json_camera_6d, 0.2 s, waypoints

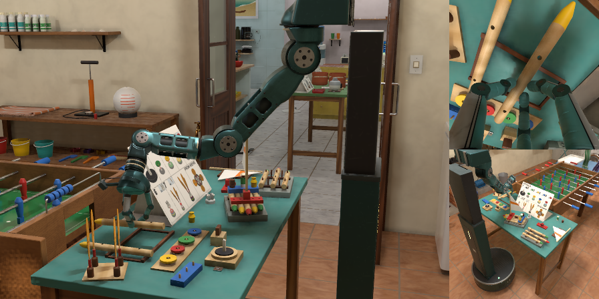R -274 217 1637, 1 97 23, 30 -22 93, 20, tips 0 -25 153, 13 8 150, -13 7 150. Base. Camera 668, -1 -97 -23
{"arm": {"position": [-0.274, 0.217, 1.637], "rotation": [-0.954, -0.060, 0.295, 0.301, -0.221, 0.928], "gripper": 0.020, "thumb": [0.000, -0.025, 0.153], "index": [0.013, 0.008, 0.150], "middle": [-0.013, 0.007, 0.150]}, "base": [0.000, 0.000, 0.000]}

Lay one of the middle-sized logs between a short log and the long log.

{"arm": {"position": [-0.275, 0.217, 1.637], "rotation": [-0.954, -0.060, 0.295, 0.301, -0.220, 0.928], "gripper": 0.005, "thumb": [0.000, -0.011, 0.147], "index": [0.006, 0.004, 0.146], "middle": [-0.003, 0.002, 0.145]}, "base": [0.000, 0.000, 0.000]}
